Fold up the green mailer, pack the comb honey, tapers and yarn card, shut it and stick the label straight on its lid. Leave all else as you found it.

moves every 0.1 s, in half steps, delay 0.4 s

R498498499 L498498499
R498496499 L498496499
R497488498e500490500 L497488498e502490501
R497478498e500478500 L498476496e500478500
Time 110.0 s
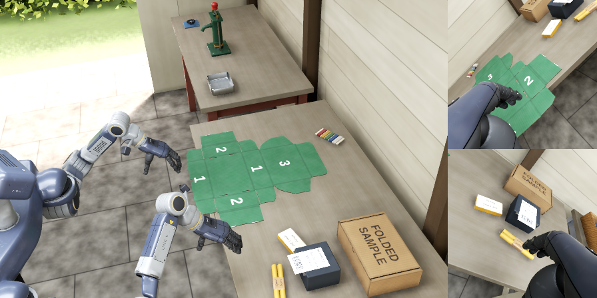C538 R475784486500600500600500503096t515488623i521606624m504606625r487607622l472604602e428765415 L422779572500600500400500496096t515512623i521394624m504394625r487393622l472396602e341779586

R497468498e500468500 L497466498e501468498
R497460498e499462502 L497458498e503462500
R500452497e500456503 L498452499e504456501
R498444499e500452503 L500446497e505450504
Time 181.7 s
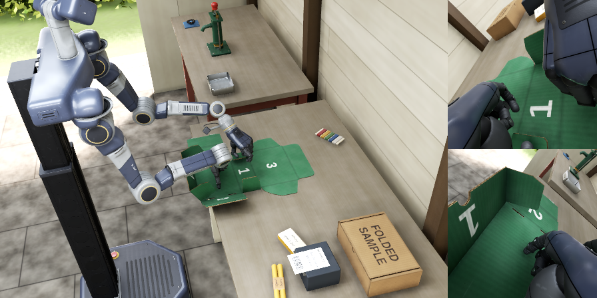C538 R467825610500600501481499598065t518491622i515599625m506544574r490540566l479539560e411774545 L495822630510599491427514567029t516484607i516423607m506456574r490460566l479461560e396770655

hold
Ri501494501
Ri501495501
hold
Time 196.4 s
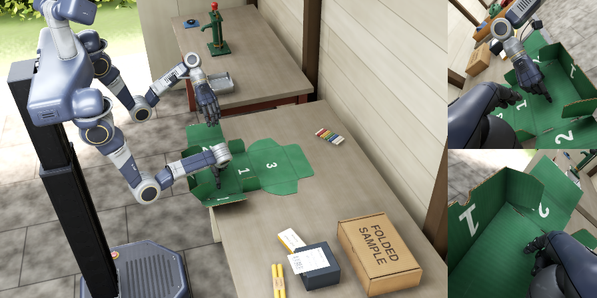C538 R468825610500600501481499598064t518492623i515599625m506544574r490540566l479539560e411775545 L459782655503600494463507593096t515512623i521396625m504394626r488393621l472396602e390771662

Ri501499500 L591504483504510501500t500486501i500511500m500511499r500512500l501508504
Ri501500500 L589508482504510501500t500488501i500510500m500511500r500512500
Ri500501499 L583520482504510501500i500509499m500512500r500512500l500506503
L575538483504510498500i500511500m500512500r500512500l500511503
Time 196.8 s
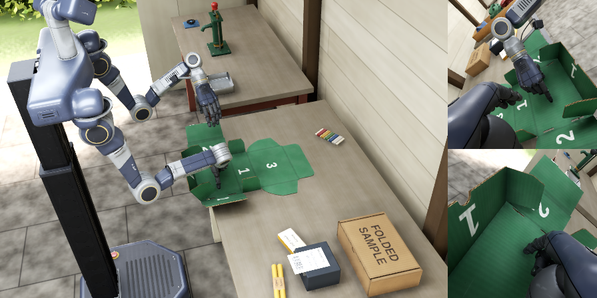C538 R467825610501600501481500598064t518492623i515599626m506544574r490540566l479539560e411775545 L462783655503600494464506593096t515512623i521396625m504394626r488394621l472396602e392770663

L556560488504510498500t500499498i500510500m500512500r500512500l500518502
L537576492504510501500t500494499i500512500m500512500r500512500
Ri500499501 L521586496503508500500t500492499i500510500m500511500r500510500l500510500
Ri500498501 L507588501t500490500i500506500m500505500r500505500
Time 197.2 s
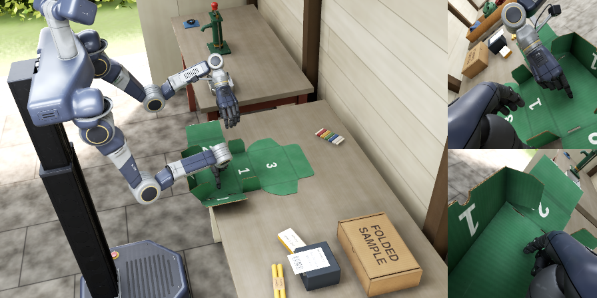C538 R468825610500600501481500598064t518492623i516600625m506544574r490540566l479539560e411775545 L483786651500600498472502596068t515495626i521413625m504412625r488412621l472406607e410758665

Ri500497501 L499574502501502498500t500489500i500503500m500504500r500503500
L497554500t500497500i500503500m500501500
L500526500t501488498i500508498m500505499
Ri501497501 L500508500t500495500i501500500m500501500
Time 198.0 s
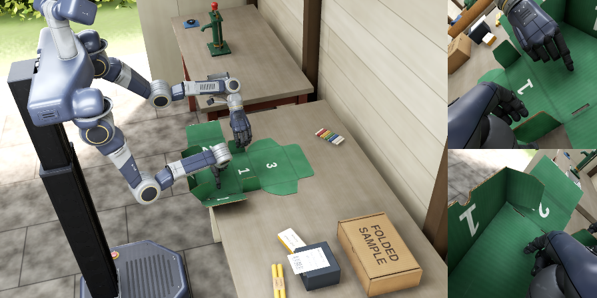C538 R467825610500600501481499598065t518492623i515599625m506544574r490540566l479539560e411775545 L490813650500600500479500598032t516478624i521433625m504430625r488428622l472426609e414755663

Lt500498500i500501500m500501500
Lt500493499i500504500m500502500r500506500l500506500
Ri501498500 Lt500501502i500502501m500503501r500505500l500505500
Lt500499501i500503500m500504500r500505500l500505500
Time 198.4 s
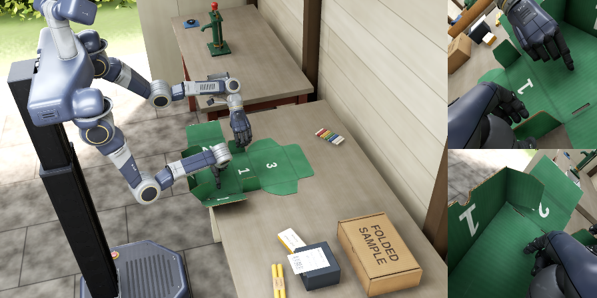C538 R468825610500600501481499598064t518492623i515599626m506544574r490540566l479539560e411775545 L490813650500600500479500598029t515475624i521432625m504431625r488430621l472428609e414755663

Lt500499501i500504500m500504500r500505500l500506500
Lt500496500i500504500m500505500r500505500l500506500
Ri501497501 Lt500496500i500504500m500504500r500505500l500506500
Ri501496501 Lt500496500i500504500m500505500r500505500l500506500
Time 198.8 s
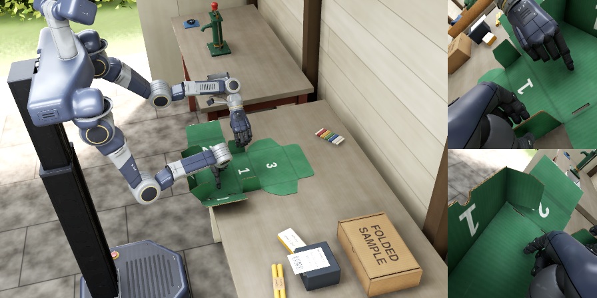C538 R468825610500600501481499598065t518492623i515599625m506544574r490540566l479539560e411775545 L490813650500600500479500598019t515469623i521436625m504434625r488435622l472433609e414755663

Ri501495502 Lt500496500i500504500m500505500r500505500l500506500
Lt500496500i500504500m500505500r500505500l501505500
Ri501494502 Lt500496500i500505500m500505500r500505500
Ri500495501 Lt500496500i500505500m500505500
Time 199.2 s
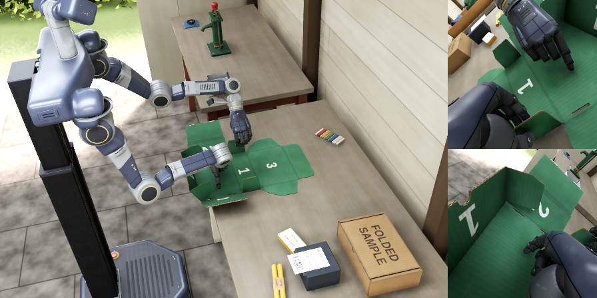C538 R468825610500600501481499598065t518492623i515600625m506544574r490540566l479539560e411775545 L490813650500600500479500598012t515466624i521440625m504439625r488441622l472440609e414755663

Lt500498500i500503500m500501500r500504500l500502500
Ri500496501 Lt501485494i499506497m500502498
Ri501497501 Lt503472486i499512493m501505496r500504498
L498500499t504466482i499516492m501508496r501506497
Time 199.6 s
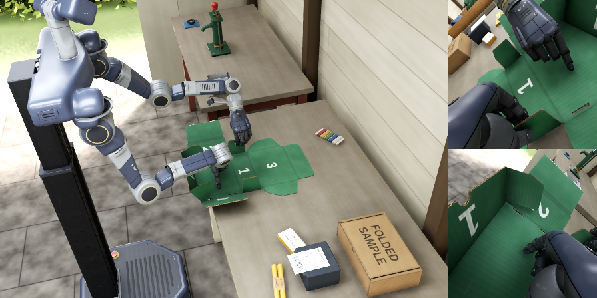C538 R468825610500600501481499598064t518492623i516599626m506544574r490540566l479539560e411775545 L490813650500600500479500598002t515462624i521445625m504445625r488447622l473446610e414755663

Ri501498500 L494496498t504469483m501508496
L490492497501500498500i498517492m500509496l500501500
Ri500499500 L481490498504500485500t503470484i497518491
Ri500499500 L473490496505500471500r501504498
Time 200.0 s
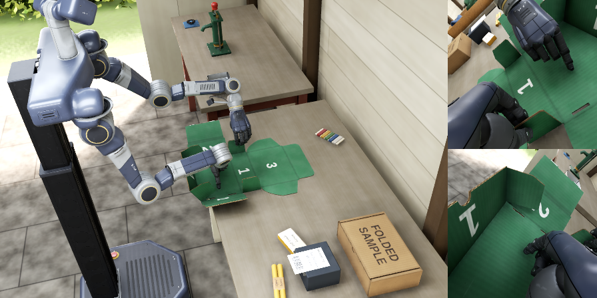C538 R467825610500600501481499598065t518492623i515599626m506544574r490540566l479539560e411775545 L490813650500600500479500598000t515460624i521447625m504446625r487449622l472448610e414755663

L467490494506500467500
Ri500498500 L467490494508500465500
Ri499497501 L468492492508500465500
Ri499496501 L468494492508500465500
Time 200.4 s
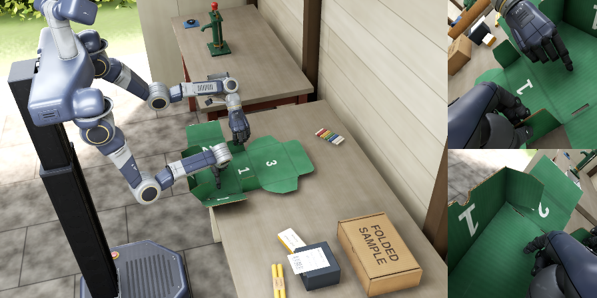C538 R468825610500600501481499598065t518492623i516600625m506544574r490540566l479539560e411775545 L489811649505600502479499598000t517459624i525447625m504447625r488451621l472449610e410759663

L468496492508500465500
Ri499495501 L465498492506500467500
Ri498495501 L462500493505500478500
L459502490
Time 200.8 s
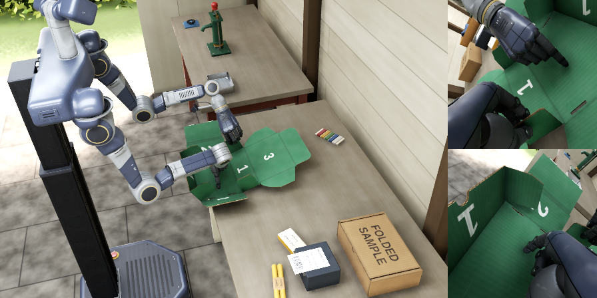C538 R467825610500600501480500598065t518492623i517600625m506544574r490540566l479539560e411775545 L484810648531595507479500598000t517459624i524447625m504447625r488451621l472449610e392771658

Ri498494501 L458508489
L456512488
Ri497493501 L456520488498500506500
L458528489497500510500
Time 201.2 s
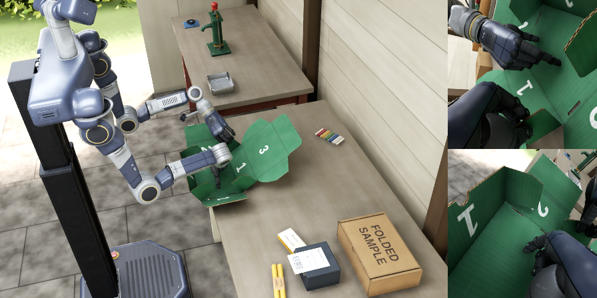C538 R467825610500600501480499598065t518492623i517600625m506544574r490540566l479539560e411775545 L478809647552585512479500598000t517459624i524447625m504447625r488451621l472449610e376777651

Ri497492502 L463530491497500513500
Ri498491502 L471532492497500516500t506469484i496519490
L477534494497500516500
L483534496497500513500
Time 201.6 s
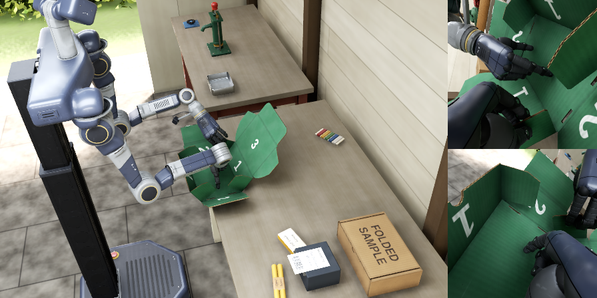C538 R467825610500600500480500598065t518492623i516600625m506544574r490540566l479539560e411774545 L470810646553584512478500598000t515459624i524447625m504448624r488449622l472449610e369778647

Ri498492501 L487530500497500513500
L492528501498500512500
Ri498493501 L496522502
hold
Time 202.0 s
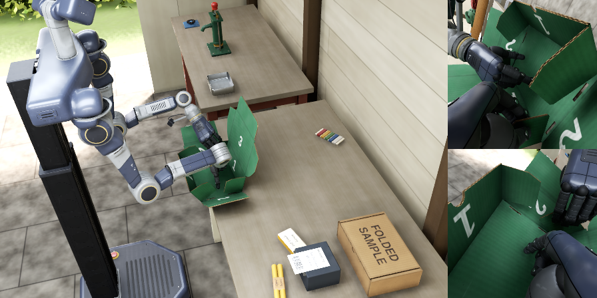C538 R467825610500600500480500598065t518492623i515600625m506544574r490540566l479539560e411774545 L464814644546588511479500598000t513459623i520446625m504448624r488449622l472449610e366778646

Ri499492502
hold
Ri499491502 Lt507470484
hold
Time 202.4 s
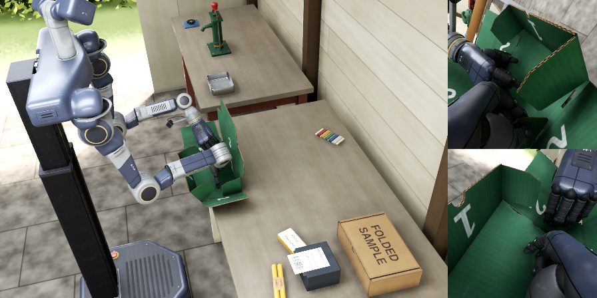C538 R467825610500600500480500598065t517492623i515600625m506544574r490540566l479539560e411774545 L461817643542590509479500598000t514459623i520446625m504448624r488450621l472449610e366778645

Ri499492501
Ri499493501
hold
hold
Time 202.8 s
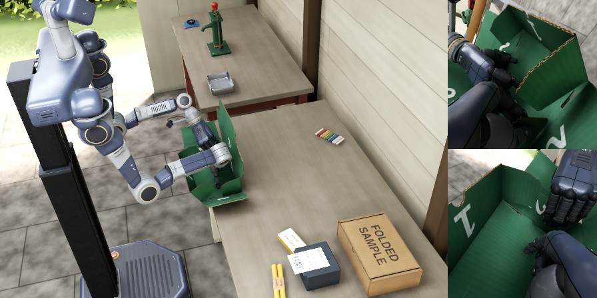C538 R467825610500600500480500598065t518492623i515600625m506544574r490540566l479539560e411774545 L461818643542590509479500598000t514459623i520446625m504448624r488450621l472449610e366778645

Ri499492502
hold
Ri499491502
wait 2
Ri499492501
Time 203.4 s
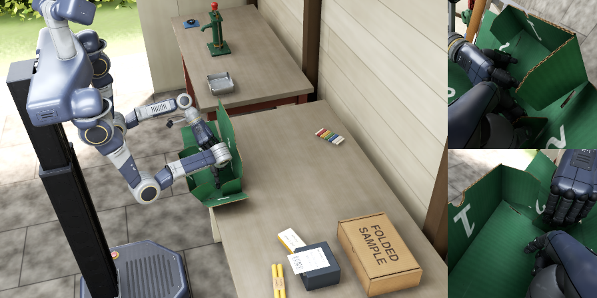C538 R467825610500600500480500598065t518492623i515600625m506544574r490540566l479539560e411774545 L461818643542590509479500598000t515458623i520446625m504448624r488450621l472449610e366778645

hold
Ri499493501
hold
Ri499492502 Lt507471485m501507497
Ri499491502
hold
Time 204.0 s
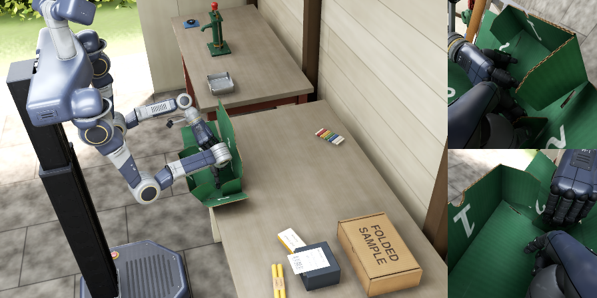C538 R467825610500600500480500598065t518492623i515600625m506544574r490540566l479539560e411774545 L461818643542590509479500598000t515458623i520446625m504448624r488450621l472449610e366778645

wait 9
R501472493
R501426493
R503394500t498498501i500503500
R500392497t497497501i501511498
R498398483500502500500t497497500i501512497
R500410462502504501500
R502444430502506501500
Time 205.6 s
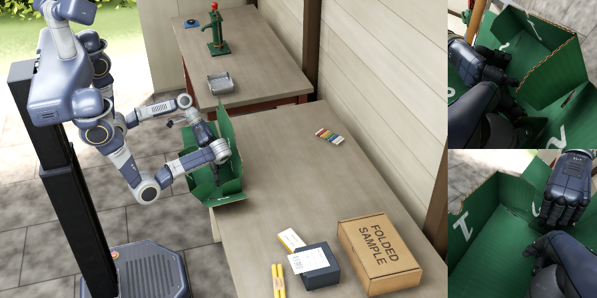C538 R467818609500600499480501598061t518491623i514592627m506544574r490540566l479539560e411775545 L462818643541591509479500598000t516458623i520446625m505448624r488450621l472449610e366778645

R501478406502506501500
R498496393502506501500
R499502399502506501500
R499502438
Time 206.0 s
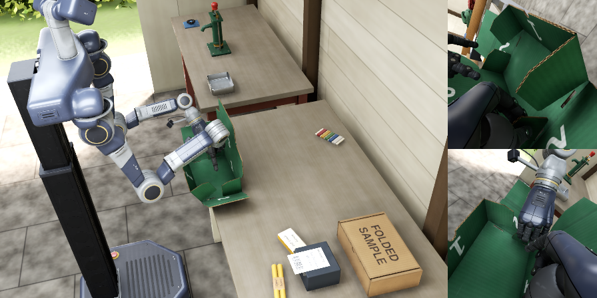C538 R467796605501600499482501598071t515488623i515605624m506544574r490540566l479539560e415773545 L462818643541591509479500598000t516458623i520446625m505448624r488450621l472449610e366778645

R499502479
hold
R500502503
Lt506472486i500521490r501505497
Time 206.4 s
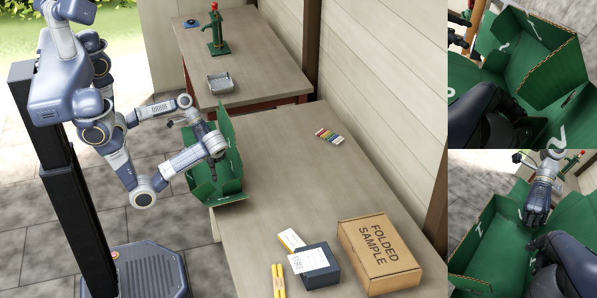C538 R467793584500600501487499599072t515488623i515605624m506544574r490540566l479539560e409775540 L462818643541591509479499598000t516458623i520446625m505448624r488450621l472449610e366778645

Rt516510503i501507497m500500505r500500501
Rt548539497i504519491m498510532r500498514l500499506
Rt559569479i509531480m497553551r497524546l497507529 Lr500504498
Rt537587459i509528479m498597528r493575548l487542544
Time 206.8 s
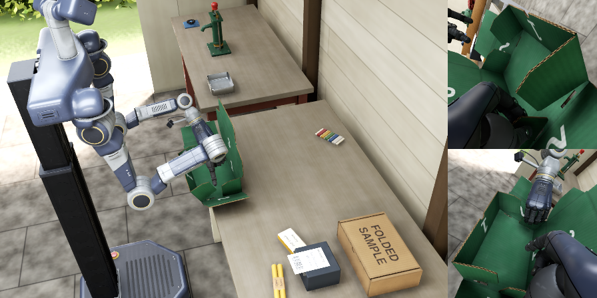C538 R467793581500600501487499599072t515488623i515605624m506544574r490540566l479539560e409775540 L462818643541591509479500598000t516458623i520446625m505448624r488450621l472449610e366778645

Rt495580455i507517485m500596492r493604511l477575523
Rt478550470i503506494l484570498
Rt484518491i501503497m501512491r500525487l494533489
Rt494501502i500480513m501491507r500501499l500510493
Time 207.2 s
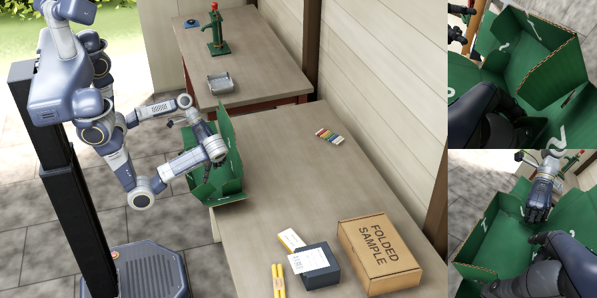C538 R467793581500600501487499599049t573538613i522631610m503574622r489548602l480541580e409775540 L462818643541591509479499598000t515458623i519446625m505448624r488450621l472449610e366778645

Rt499489512i497431517m500446522r501475515l501495504
Rt492479519i495405483m501404496r504424509l508458511
Rt481471520i495428450m501409455r507404470l517426489
Rt478479512i498470453m499449443r506432444l517435459
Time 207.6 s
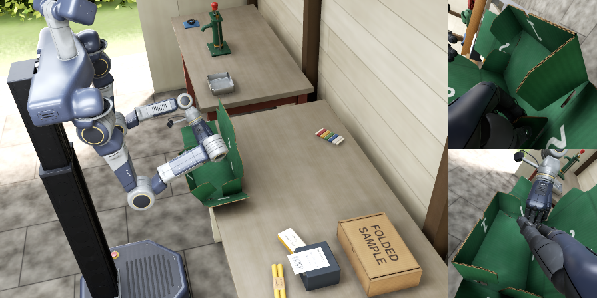C538 R467793581500600501487499599030t561601576i526642599m504650605r483640602l459614593e409775540 L462818643541591509479499598000t515458623i519446625m505448624r488450621l472449610e366778645

Rt484485507m500488464r503476451l515470453
Rt494496502i500500494l504497474
Rt498496501i500501496m500500493r500500494l500501491
R498504499499502502500t499497500m500501495r500501495
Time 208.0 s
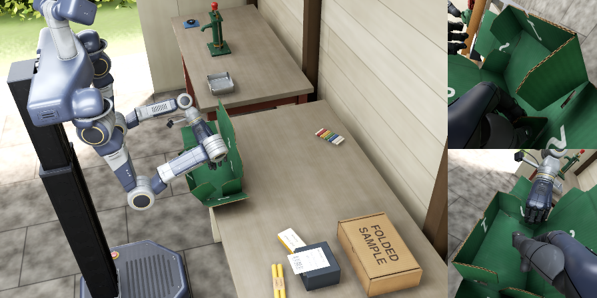C538 R467793581500600501487499599000t551581596i521545589m505551604r487560611l464567603e409775540 L462818643541591509479499598000t515458623i519446625m505448624r488450621l472449610e366778645

R490524490499506507500l500500498
R481546482500508510500i500500499 Li500522489
R476556478498510512500
R479554478498510512500
